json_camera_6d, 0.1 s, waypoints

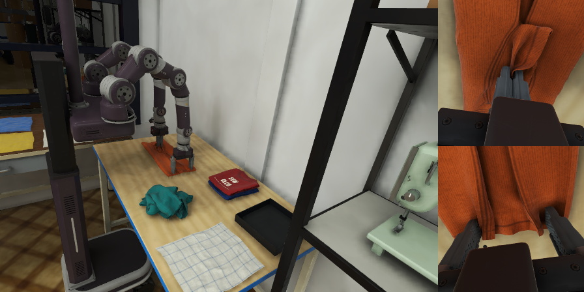R -198 123 1368, -11 91 40, 82 -15 55, 94. L -367 -7 1577, -10 90 42, -82 17 -55, 5. Base. Camera 711, 11 -91 -41
{"right": {"position": [-0.198, 0.123, 1.368], "rotation": [-0.562, -0.393, 0.728, 0.820, -0.146, 0.554], "gripper": 0.094}, "left": {"position": [-0.367, -0.007, 1.577], "rotation": [0.563, 0.395, -0.726, -0.821, 0.165, -0.547], "gripper": 0.005}, "base": [0.000, 0.000, 0.000]}

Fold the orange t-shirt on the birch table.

{"right": {"position": [-0.199, 0.125, 1.369], "rotation": [-0.560, -0.397, 0.727, 0.820, -0.144, 0.553], "gripper": 0.094}, "left": {"position": [-0.375, -0.017, 1.561], "rotation": [0.564, 0.396, -0.725, -0.826, 0.260, -0.500], "gripper": 0.007}, "base": [0.001, 0.000, 0.000]}
